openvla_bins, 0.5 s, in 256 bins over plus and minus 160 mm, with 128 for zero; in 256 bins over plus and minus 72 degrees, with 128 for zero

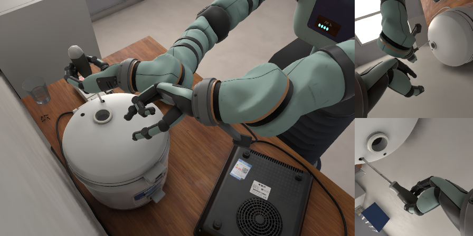R -199 -111 565, -62 -59 52, -77 57 -27, 23, tips 12 20 104, 20 56 105, 5 56 105. L -67 10 429, -81 56 16, 41 74 -54, 15, tips 13 -20 104, 13 -59 105, 5 -37 62. Camera 778, 1 -59 -80

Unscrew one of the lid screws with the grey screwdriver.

134 123 132 125 109 104 27 129 129 128 128 128 128 128 128 128 128 128 128 128 128 128 48 128 128 128 128 128 128 128 128 128
